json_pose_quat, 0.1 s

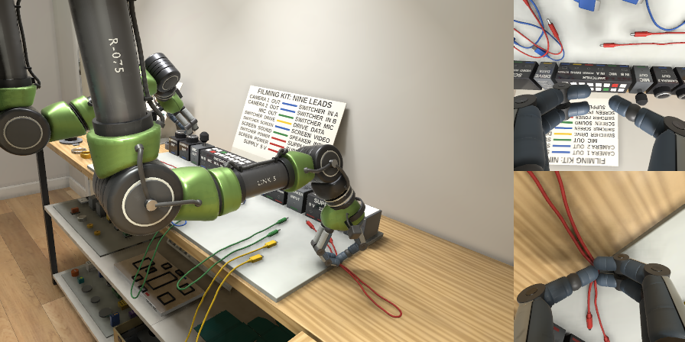R 520 -326 17, 0 0 -100, -83 56 0, 0, tips 0 -10 130, 12 2 131, -12 2 132. L 536 257 181, 57 0 -82, 5 100 3, 20, tips 0 19 130, 12 -18 131, -12 -18 131. Base. Camera -97 -672 447, 68 66 -33, 71 -70 7
{"right": {"position": [0.520, -0.326, 0.017], "rotation": [0.002, 0.468, -0.884, 0.001], "gripper": 0.000, "thumb": [0.000, -0.010, 0.130], "index": [0.012, 0.002, 0.131], "middle": [-0.012, 0.002, 0.132]}, "left": {"position": [0.536, 0.257, 0.181], "rotation": [0.298, 0.026, 0.954, 0.007], "gripper": 0.020, "thumb": [0.000, 0.019, 0.130], "index": [0.012, -0.018, 0.131], "middle": [-0.012, -0.018, 0.131]}, "base": [0.000, 0.000, 0.000]}

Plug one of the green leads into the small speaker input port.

{"right": {"position": [0.494, -0.342, 0.017], "thumb": [0.000, -0.004, 0.128], "index": [0.012, -0.002, 0.129], "middle": [-0.012, -0.002, 0.129]}, "left": {"rotation": [0.297, 0.026, 0.954, 0.006], "gripper": 0.021, "thumb": [0.000, 0.020, 0.129], "index": [0.012, -0.018, 0.130], "middle": [-0.012, -0.018, 0.130]}}
